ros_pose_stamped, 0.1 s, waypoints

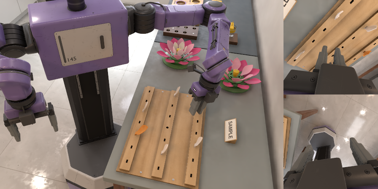R 421 -212 234, 0 0 -100, 0 -100 0, 94. L 426 325 124, 1 -20 -98, 4 -98 20, 20. Base. Camera 958 -93 840, -66 25 -70, 35 94 1
right_pose: {position: {x: 0.4208, y: -0.2121, z: 0.2338}, orientation: {x: 1.000, y: 0.000, z: 0.000, w: 0.000}}
right_gripper: {position: 0.0940}
left_pose: {position: {x: 0.4259, y: 0.3249, z: 0.1236}, orientation: {x: 0.995, y: 0.020, z: 0.001, w: 0.101}}
left_gripper: {position: 0.0196}
base: {forward: 0.0000, left: 0.0000, turn_left: 0.000}

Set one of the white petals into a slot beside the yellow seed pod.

right_pose: {position: {x: 0.4210, y: -0.2121, z: 0.2336}, orientation: {x: 1.000, y: 0.000, z: 0.000, w: 0.000}}
left_pose: {position: {x: 0.4673, y: 0.2537, z: 0.1223}, orientation: {x: 0.973, y: -0.195, z: -0.025, w: 0.124}}
base: {forward: -0.0004, left: 0.0000, turn_left: 0.000}
